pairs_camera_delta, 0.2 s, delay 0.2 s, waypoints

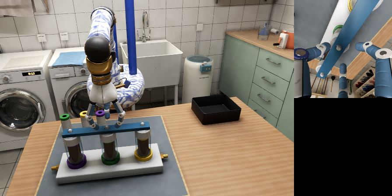R -136 81 758, 2 88 47, 13 46 -88, 61, tips 0 -39 146, 33 19 146, -33 19 146. Base. Camera 1507, -2 -88 -47

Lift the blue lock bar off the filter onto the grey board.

position x=+0 y=+4 z=+2 rotation rx=-0.3 ry=-0.1 rz=-0.1 grip=+1 thumb thumb_x=+0 thumb_y=-1 thumb_z=+0 index index_x=+1 index_y=+0 index_z=+0 middle middle_x=-1 middle_y=+1 middle_z=+0 | base forward=+0 left=+0 turn_left=+0.0
